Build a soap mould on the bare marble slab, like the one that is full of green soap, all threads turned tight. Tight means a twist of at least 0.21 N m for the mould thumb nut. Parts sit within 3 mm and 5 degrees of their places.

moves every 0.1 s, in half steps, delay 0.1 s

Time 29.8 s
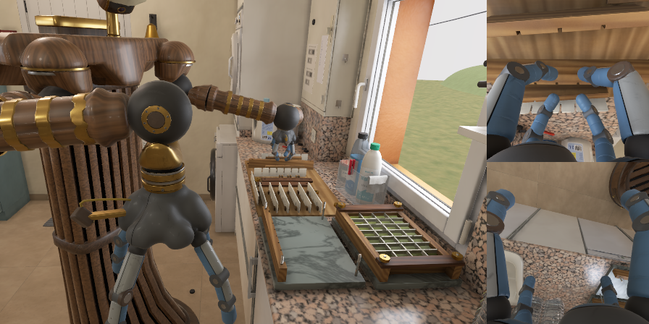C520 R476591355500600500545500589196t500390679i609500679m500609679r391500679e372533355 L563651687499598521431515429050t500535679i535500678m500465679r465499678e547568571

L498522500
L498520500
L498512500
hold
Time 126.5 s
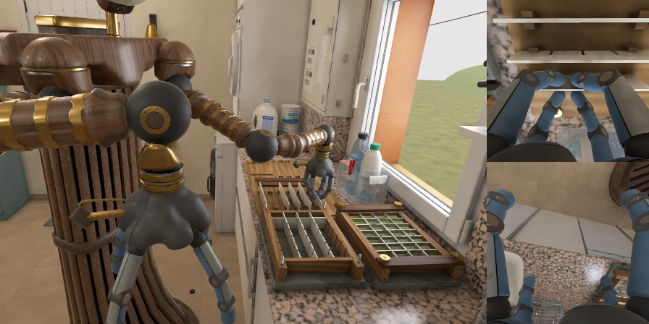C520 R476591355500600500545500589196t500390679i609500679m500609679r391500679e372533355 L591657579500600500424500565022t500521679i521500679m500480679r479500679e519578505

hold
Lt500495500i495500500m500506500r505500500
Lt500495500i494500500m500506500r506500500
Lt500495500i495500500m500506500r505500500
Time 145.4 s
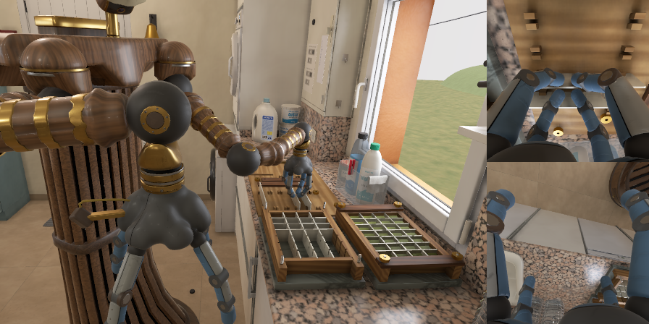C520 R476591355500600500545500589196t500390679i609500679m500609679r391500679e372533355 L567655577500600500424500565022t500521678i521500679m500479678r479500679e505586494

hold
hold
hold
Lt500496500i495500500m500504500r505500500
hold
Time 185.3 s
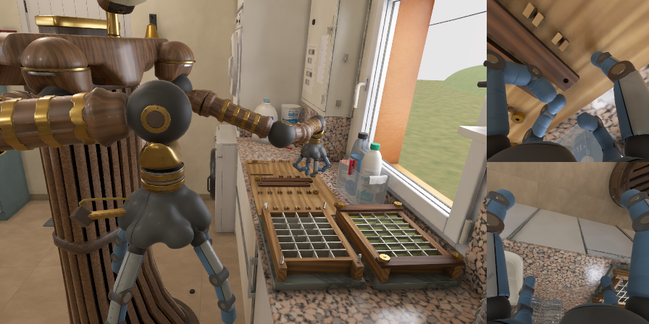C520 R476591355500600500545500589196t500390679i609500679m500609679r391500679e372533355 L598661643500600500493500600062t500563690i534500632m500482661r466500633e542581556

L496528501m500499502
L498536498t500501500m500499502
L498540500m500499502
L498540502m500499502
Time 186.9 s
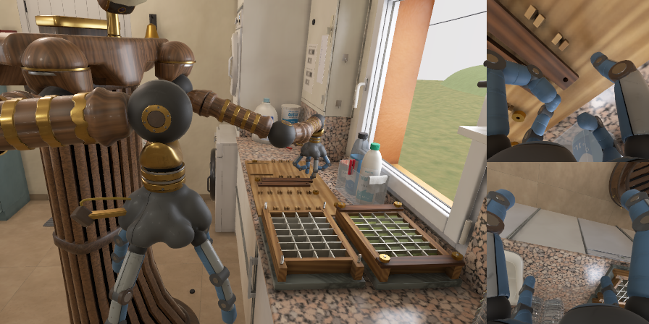C520 R476591355500600500545500589196t500390679i609500679m500609679r391500679e372533355 L597658643500600501493499600075t500563689i534500632m500468676r466500633e542581556

hold
hold
hold
Lt500496499
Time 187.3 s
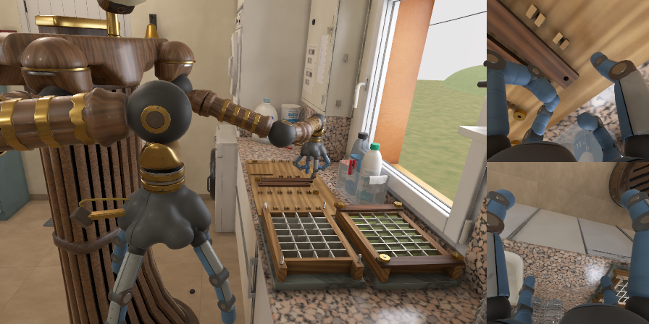C520 R476591355500600500545500589196t500390679i609500679m500609679r391500679e372533355 L598658643500600500493500600078t500563689i534500632m500466678r466500633e542580556

Lt500489497
Lt500488496
Lt500488496
Lt500488495
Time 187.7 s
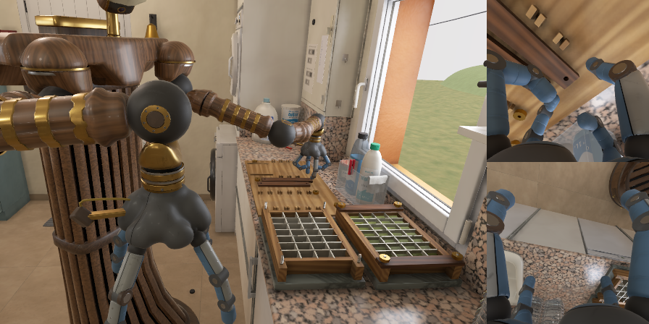C520 R476591355500600500545500589196t500390679i609500679m500609679r391500679e372533355 L597658643500600500493500600066t500551686i534500632m500466678r466500633e542580556

Lt500488494
hold
Lt500496497
hold
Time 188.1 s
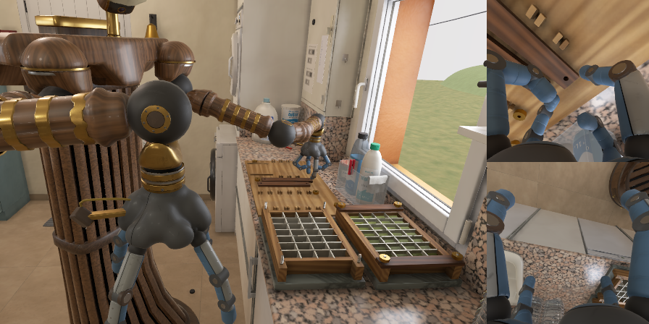C520 R476591355500600500545500589196t500390679i609500679m500609679r391500679e372533355 L598658643500600500493500600053t500538680i534500632m500466678r466500633e542580556

hold
L498516500t500498499
L498532500
L498536502t500498499
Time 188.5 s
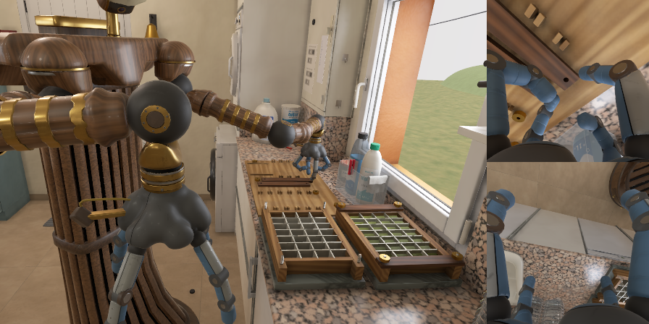C520 R476591355500600500545500589196t500390679i609500679m500609679r391500679e372533355 L598660643500600500493500600051t500536678i534500632m500466678r466500633e542581556

L498530502t500498499e497510505
L498526500
L498522500t500499499
L496524501t500499499m499500501
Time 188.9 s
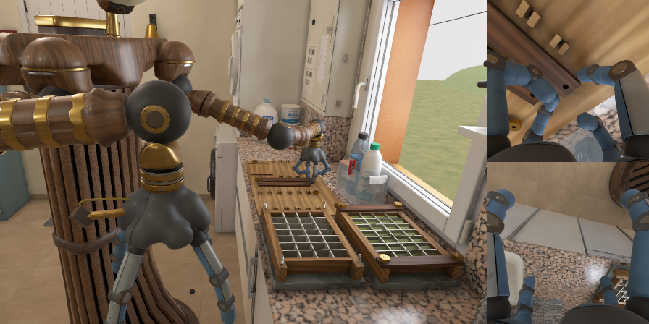C520 R476591355500600500545500589196t500390679i609500679m500609679r391500679e372533355 L598665643500600500493500600048t500534677i534500632m501466677r466500633e541583557

Lt500499499m499502501
Lm499503500
hold
L497520507
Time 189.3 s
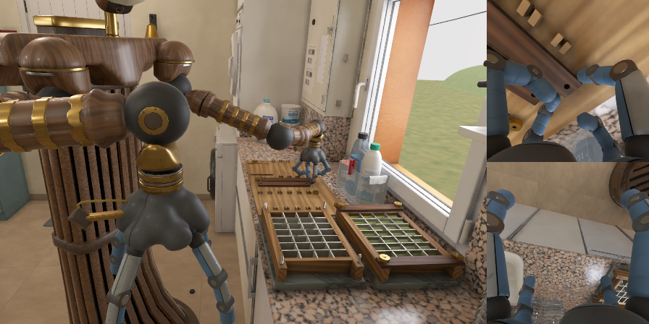C520 R476592355500600500545500589196t500390679i609500679m500609679r391500679e372533355 L598665643500600500493500600045t500533675i534500632m500469676r466500633e541584557

L497514505
L497506503
L497500503
L497496503m500496502
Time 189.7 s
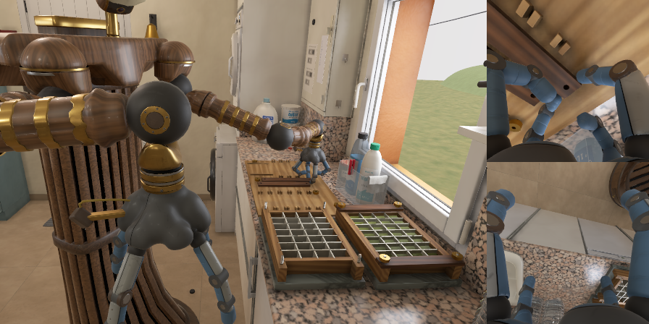C520 R476591355500600500545500589196t500390679i609500679m500609679r391500679e372533355 L598665643500600500493500600042t500532675i534500632m500471675r466500633e541584557

Lm501495502
L498498502m502494502
Lm502495502
hold
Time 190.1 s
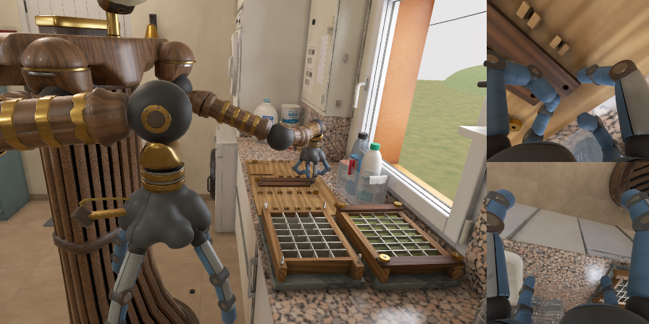C520 R476591355500600500545500589196t500390679i609500679m500609679r391500679e372533355 L598665643500600500493500600046t500533676i534500632m500467677r466500633e541584557

hold
Lt500496500m500501501
Lt500497501m499502500
Lt500497501m498502500
L498500502t500496500m497502500
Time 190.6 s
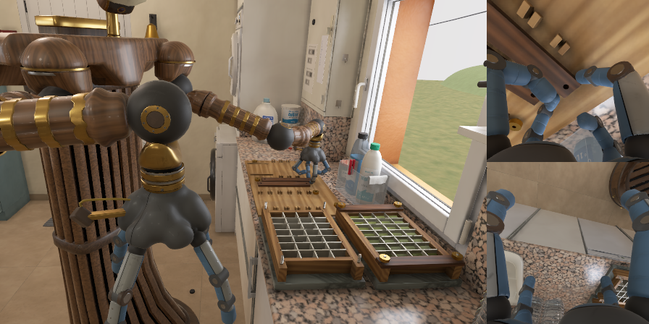C520 R476591355500600500545500589196t500390679i609500679m500609679r391500679e372533355 L598665643500600500493500600043t500530676i534500632m501468678r466500633e541584557

Lt500495499m497502500
Lm498502500
Lt500497498m499502500
Lt500500499m500502500
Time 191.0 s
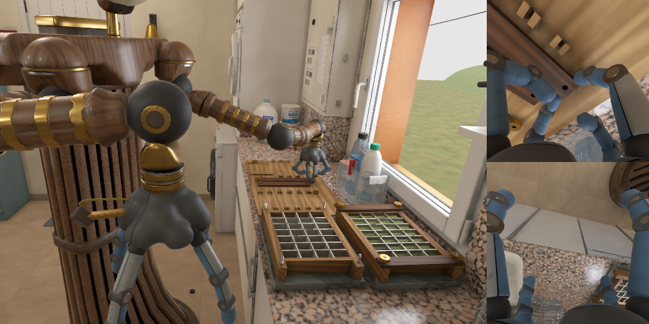C520 R476591355500600500545500589196t500390679i609500679m500609679r391500679e372533355 L598665643500600500493500600037t500526675i534500632m499469678r466500633e541584557

Lt500502500m501502500
Lm503502500
Lt500501500m504502500
Lt500499499m504502500
Lt500496498m502502500
L505500503t500493497m501502500
L513498503t500492497m499502500
L519500502m497502500
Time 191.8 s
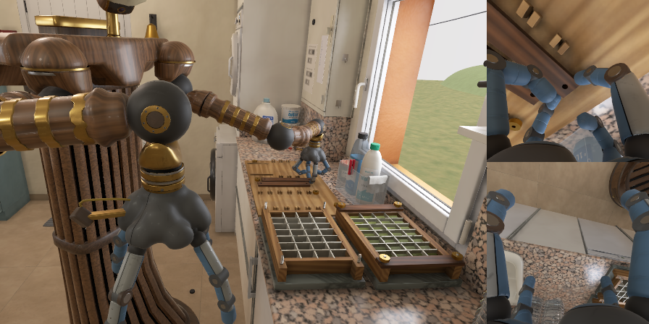C520 R476591355500600500545500589196t500390679i609500679m500609679r391500679e372533355 L598665643500600500493500600036t500526675i534500632m503471678r466500633e541584557

R498498502 L521500501t500496498m496502500
L521500503t500500499
L521502503t500502500m496502500
L519502504t500503500m496502500
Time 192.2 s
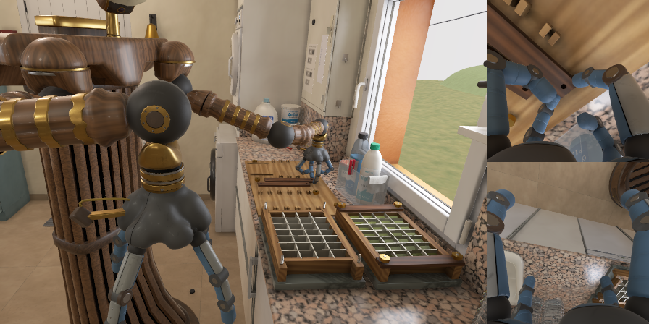C520 R476591355500600500545500589196t500390679i609500679m500609679r391500679e372533355 L602664644500600500493500600035t500523674i534500632m501469680r466500633e542583560

L519502504m496502500
L519502502t500499499m497502500
L519502502t500496498m499502500
L519502504t500495498m500502500
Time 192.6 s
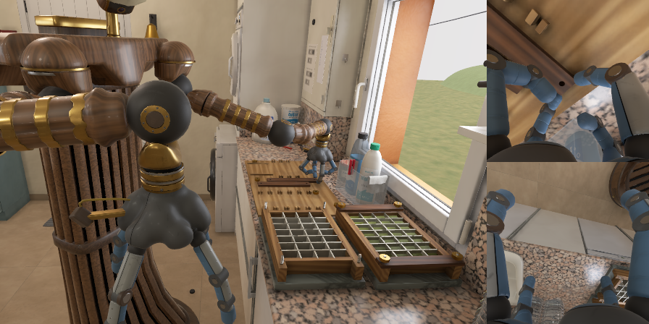C520 R476591355500600500545500589196t500390679i609500679m500609679r391500679e372533355 L607664644500600500493500600036t500527674i534500632m499471679r466500633e542582564

L519502504t500495498m501503500
L519502502t500495498m500503500
L519502502
L519502504t500497498m498503500
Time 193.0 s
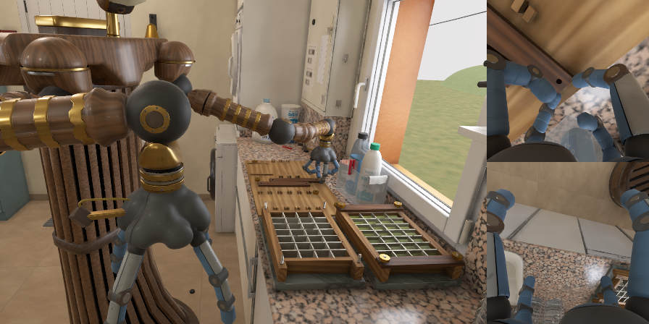C520 R476591355500600500545500589196t500390679i609500679m500609679r391500679e372533355 L612664644500600500493500600031t500522672i534500632m501471680r466500633e543581567

L519502504t500500499e505490521
L517502504t500502501m498501500
L515502503
L509502502t500501499m498500500
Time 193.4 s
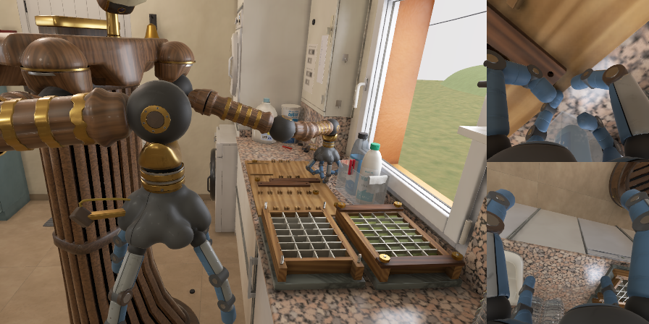C520 R476591355500600500545500589196t500390679i609500679m500609679r391500679e372533355 L616665645500600500493500600025t500520671i534500632m501476679r466500633e544579572

Lt500501500m498501500
Lt500500499
Lt500499499
Lt500504500m499498500
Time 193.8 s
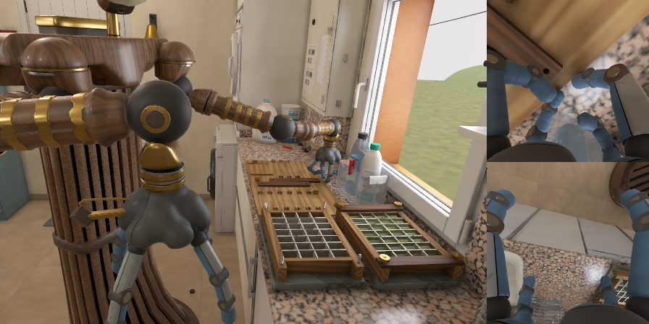C520 R476591355500600500545500589196t500390679i609500679m500609679r391500679e372533355 L618665645500600500493500600025t500522671i534500632m500478678r466500633e544579573

Lt500504500
Lt500505502m500498500
L498500500t500505501m501498500
Lm501498500
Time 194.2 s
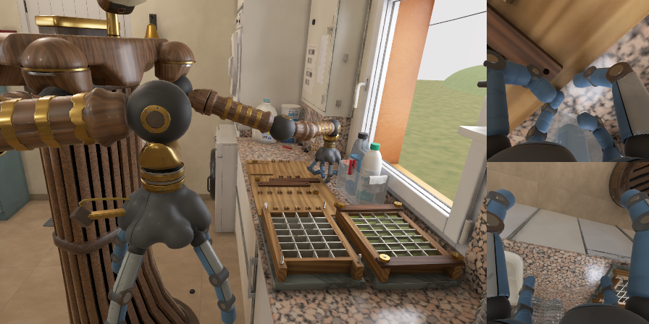C520 R476591355500600500545500589196t500390679i609500679m500609679r391500679e372533355 L618665645500600500493500600029t500525671i534500632m500477678r466500633e544579573

Lt500503500
Lm501498500
Lt500500499m501498500
Lt500499499m501498500
Lm500498500
Lt500500501m499498500
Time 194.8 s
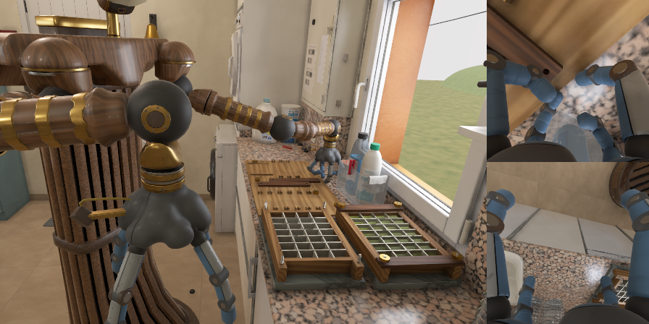C520 R476591355500600500545500589196t500390679i609500679m500609679r391500679e372533355 L618665645500600500493500600034t500529671i534500632m501475677r466500633e544579573

Lt500500501m499498500
Lt500500499m499498500
L498496500t500499500m500491501
L498486500t500500501
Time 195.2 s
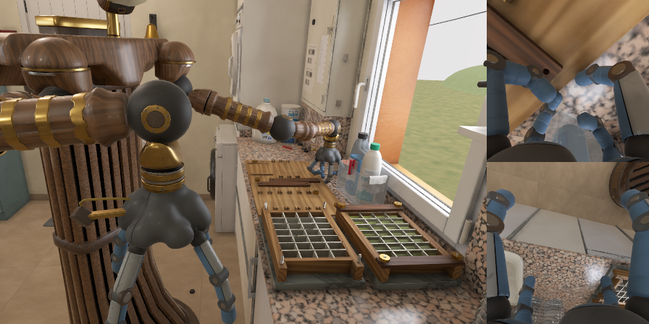C520 R476591355500600500545500589196t500390679i609500679m500609679r391500679e372533355 L618665645500600500493500600036t500529671i534500632m500473677r466500633e544579573

L498476500m500494502
L498464500t500501501
L498458500t500502502
L498454500t500503502
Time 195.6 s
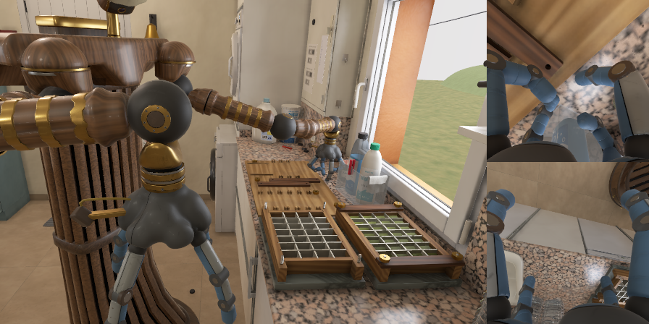C520 R476591355500600500545500589196t500390679i609500679m500609679r391500679e372533355 L618659645500600500493500600044t500529672i534500632m500465679r466500633e544577571

L498458500t500503503
L498474500t500503503e504482499
Lt500503503
Lt500503502
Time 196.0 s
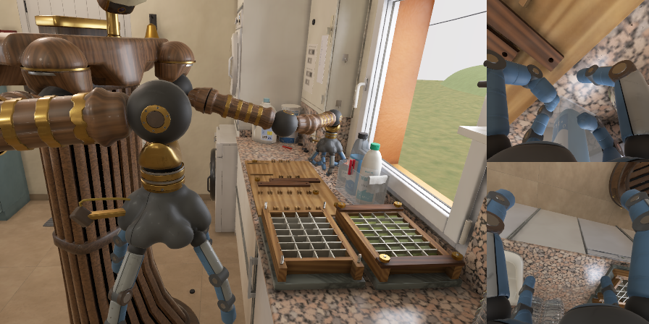C520 R476591355500600500545500589196t500390679i609500679m500609679r391500679e372533355 L618652645500600500493500600048t500533676i534500632m500465679r466500633e545574570

hold
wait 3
L497496503
hold
hold
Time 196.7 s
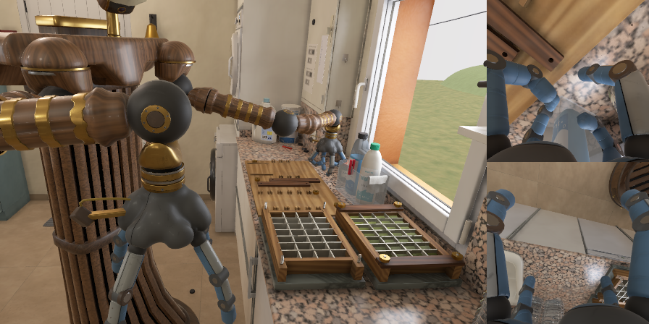C520 R476591355500600500545500589196t500390679i609500679m500609679r391500679e372533355 L617652645500600500493500600050t500535678i534500632m500465679r466500633e545573570

hold
Lt500504502i501500505m500496502r499500505
Lt500521506i512500525m500478505r488500525
Lt500544507i540500544m500452506r460500544
Lt500558501i560500540m500436499r440500539
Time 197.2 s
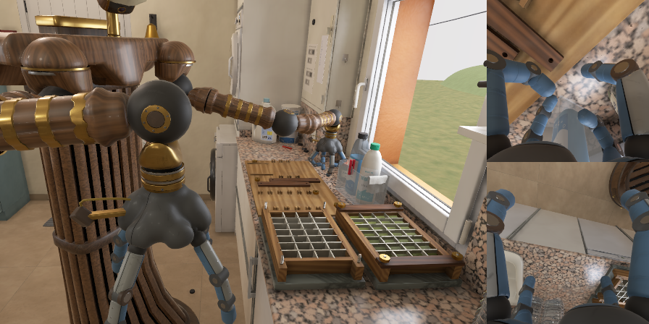C520 R476591355500600500545500589196t500390679i609500679m500609679r391500679e372533355 L617652645500600500493500600075t500548682i540500648m500453683r460499649e545573570

Lt500551496i557500522m500446495r443501521
Lt500532494m500468493
Lt500515496i520500499r480500499
Lt500506498i509500498
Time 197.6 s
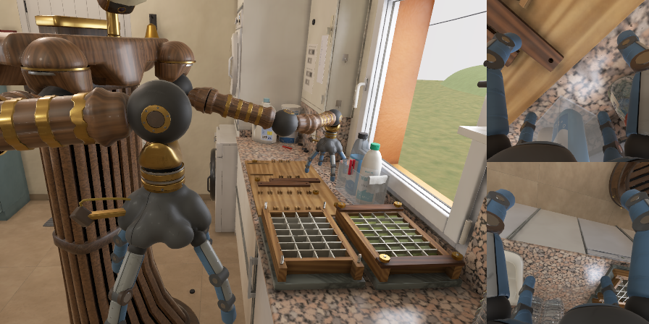C520 R476591355500600500545500589196t500390679i609500679m500609679r391500679e372533355 L617652645500600500493500600195t500607680i603500680m500393680r398500680e545573570

Lr495500499
Lt500494500i499500499m500502499r502500499
Lt500476506i481500505m500519505r519500505
Lt500470508m500519505r519500505
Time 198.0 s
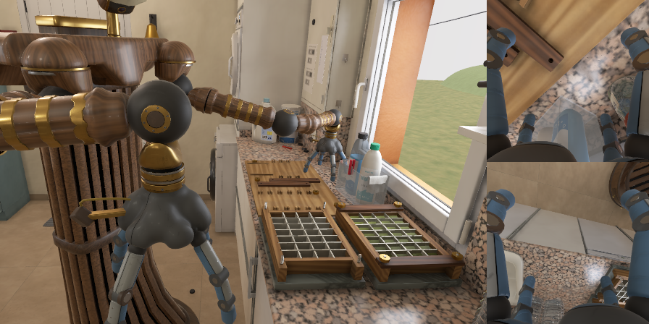C520 R476591355500600500545500589196t500390679i609500679m500609679r391500679e372533355 L617652645500600500493500600194t500607679i608500679m500393679r393500679e545573570

Lt500470506i481500504m500519504r519500504
Lt500470503i481500503m500519503r519500503
Lt500470500i481500502m500519502r519500502
Lt500474498i481500501m500519501r519500501
